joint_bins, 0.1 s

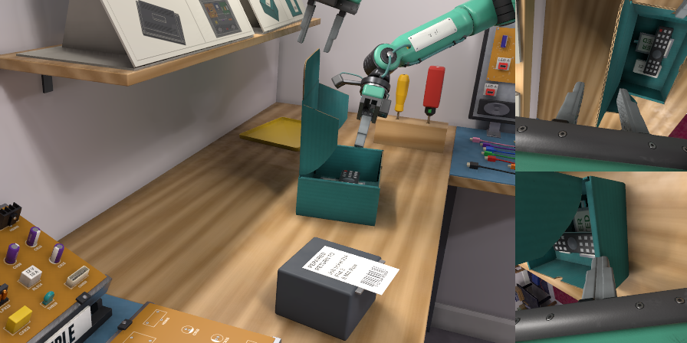R joints 65 69 -92 103 -71 44 -163, 531 -309 90, 14 58 -80, 4 -81 -58, 0. L joints 104 -9 -102 66 94 -79 -17, 639 -177 327, 27 -1 -96, -96 3 -27, 44. Torso joints 665. Base. Camera 525 917 468, 18 -92 -36, -98 -21 5

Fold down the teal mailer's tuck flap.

128 128 128 128 128 128 128 0 124 127 127 128 127 130 128 92 128 128 128 128
